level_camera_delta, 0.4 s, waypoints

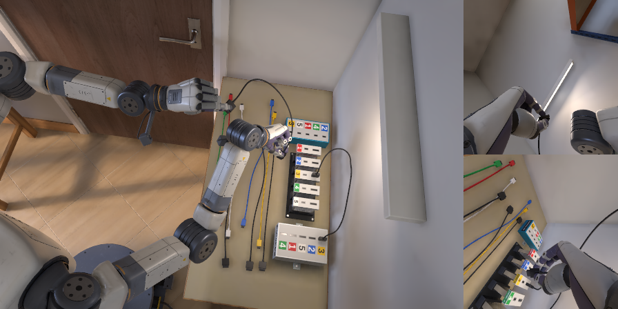R 197 1001 452, 56 75 -34, 33 18 93, 1, tips 14 39 123, 24 55 126, 5 55 125, -10 43 56, -22 42 51. L 13 737 449, 92 37 12, -38 86 35, 0, tips 15 -38 124, 17 -57 125, 6 -46 62, -10 -43 56, -22 -42 51. Base. Camera 2000, 4 91 40, 100 -4 0

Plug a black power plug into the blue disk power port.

R588520509521476485499t504524489i497486494m500488494r500500500l500500500 L520521561516497518500t501490497i501509497m500500500r500500500l500500500 B500500500
